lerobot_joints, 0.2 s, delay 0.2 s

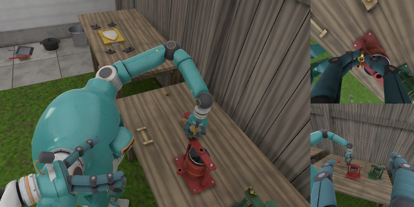R joints 26 76 89 144 -54 83 -63, 186 -253 1336, 77 63 -10, 64 -74 21, 126, tips 0 -75 146, 12 74 147, -12 74 147. L joints 112 59 -99 101 -72 73 50, 466 155 965, -4 -1 -100, 98 -17 -4, 7, tips 0 13 145, 12 -9 146, -12 -13 146. Torso joints 470. Base. Camera 321 -510 1794, -6 72 -70, 99 13 5
{"right_j1.pos": 25.5, "right_j2.pos": 75.7, "right_j3.pos": 89.4, "right_j4.pos": 143.6, "right_j5.pos": -54.4, "right_j6.pos": 83.0, "right_j7.pos": -62.9, "right_grip.pos": 100, "right_thumb_x.pos": 0.0, "right_thumb_y.pos": -74.9, "right_thumb_z.pos": 145.6, "right_index_x.pos": 11.5, "right_index_y.pos": 73.6, "right_index_z.pos": 146.7, "right_middle_x.pos": -11.5, "right_middle_y.pos": 73.6, "right_middle_z.pos": 146.7, "left_j1.pos": 112.3, "left_j2.pos": 58.8, "left_j3.pos": -99.1, "left_j4.pos": 100.8, "left_j5.pos": -71.7, "left_j6.pos": 72.9, "left_j7.pos": 49.9, "left_grip.pos": 5, "left_thumb_x.pos": 0.0, "left_thumb_y.pos": 12.9, "left_thumb_z.pos": 144.6, "left_index_x.pos": 11.5, "left_index_y.pos": -9.3, "left_index_z.pos": 146.1, "left_middle_x.pos": -11.5, "left_middle_y.pos": -12.7, "left_middle_z.pos": 145.9, "t1.pos": 469.5, "forward.pos": 0.0, "left.pos": 0.0, "turn_left.pos": 0.0}

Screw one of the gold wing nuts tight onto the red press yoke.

{"right_j1.pos": 25.6, "right_j2.pos": 76.0, "right_j3.pos": 89.7, "right_j4.pos": 143.5, "right_j5.pos": -54.3, "right_j6.pos": 83.0, "right_j7.pos": -62.7, "right_grip.pos": 100, "right_thumb_x.pos": 0.0, "right_thumb_y.pos": -74.9, "right_thumb_z.pos": 145.6, "right_index_x.pos": 11.5, "right_index_y.pos": 73.6, "right_index_z.pos": 146.8, "right_middle_x.pos": -11.5, "right_middle_y.pos": 73.6, "right_middle_z.pos": 146.8, "left_j1.pos": 110.6, "left_j2.pos": 58.6, "left_j3.pos": -95.8, "left_j4.pos": 101.6, "left_j5.pos": -74.3, "left_j6.pos": 75.3, "left_j7.pos": 11.2, "left_grip.pos": 0, "left_thumb_x.pos": 0.0, "left_thumb_y.pos": 2.2, "left_thumb_z.pos": 140.0, "left_index_x.pos": 11.5, "left_index_y.pos": -1.5, "left_index_z.pos": 142.8, "left_middle_x.pos": -11.5, "left_middle_y.pos": -2.9, "left_middle_z.pos": 141.9, "t1.pos": 468.5, "forward.pos": 0.0, "left.pos": 0.0, "turn_left.pos": 0.0}
